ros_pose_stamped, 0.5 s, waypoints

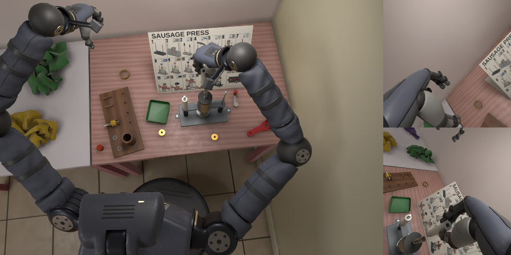R 558 -110 1079, 0 0 -100, 57 82 0, 11, tips 14 31 124, 24 57 126, 6 58 125, -10 43 56, -22 42 51. L 599 239 1152, 0 0 -100, -100 0 0, 67, tips 15 -6 124, 24 -88 126, 7 -88 125, -10 -41 66, -21 -39 60. Base. Camera 150 -136 1869, 26 4 -96, 15 -99 0
right_pose: {position: {x: 0.5577, y: -0.1098, z: 1.0794}, orientation: {x: 0.297, y: 0.955, z: 0.001, w: 0.001}}
right_gripper: {position: 0.0111}
right_thumb: {thumb_x: 0.0144, thumb_y: 0.0311, thumb_z: 0.1245}
right_index: {index_x: 0.0240, index_y: 0.0567, index_z: 0.1260}
right_middle: {middle_x: 0.0059, middle_y: 0.0575, middle_z: 0.1249}
right_ring: {ring_x: -0.0100, ring_y: 0.0430, ring_z: 0.0556}
right_little: {little_x: -0.0219, little_y: 0.0417, little_z: 0.0511}
left_pose: {position: {x: 0.5989, y: 0.2390, z: 1.1518}, orientation: {x: 0.707, y: -0.707, z: 0.001, w: 0.000}}
left_gripper: {position: 0.0671}
left_thumb: {thumb_x: 0.0152, thumb_y: -0.0055, thumb_z: 0.1243}
left_index: {index_x: 0.0239, index_y: -0.0876, index_z: 0.1255}
left_middle: {middle_x: 0.0066, middle_y: -0.0876, middle_z: 0.1255}
left_ring: {ring_x: -0.0102, ring_y: -0.0405, ring_z: 0.0659}
left_little: {little_x: -0.0211, little_y: -0.0389, little_z: 0.0597}
base: {forward: 0.0000, left: 0.0000, turn_left: 0.000}

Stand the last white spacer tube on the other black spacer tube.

right_pose: {position: {x: 0.5466, y: -0.1879, z: 1.0885}, orientation: {x: 0.297, y: 0.955, z: 0.000, w: 0.000}}
right_gripper: {position: 0.0003}
right_thumb: {thumb_x: 0.0178, thumb_y: 0.0461, thumb_z: 0.1203}
right_index: {index_x: 0.0216, index_y: 0.0466, index_z: 0.1221}
right_middle: {middle_x: 0.0058, middle_y: 0.0518, middle_z: 0.1221}
right_ring: {ring_x: -0.0102, ring_y: 0.0433, ring_z: 0.0554}
right_little: {little_x: -0.0213, little_y: 0.0410, little_z: 0.0513}
left_pose: {position: {x: 0.5989, y: 0.2392, z: 1.1520}, orientation: {x: 0.707, y: -0.707, z: 0.002, w: 0.000}}
left_thumb: {thumb_x: 0.0157, thumb_y: -0.0059, thumb_z: 0.1243}
left_index: {index_x: 0.0239, index_y: -0.0872, index_z: 0.1255}
left_ring: {ring_x: -0.0102, ring_y: -0.0406, ring_z: 0.0660}
left_little: {little_x: -0.0208, little_y: -0.0388, little_z: 0.0596}
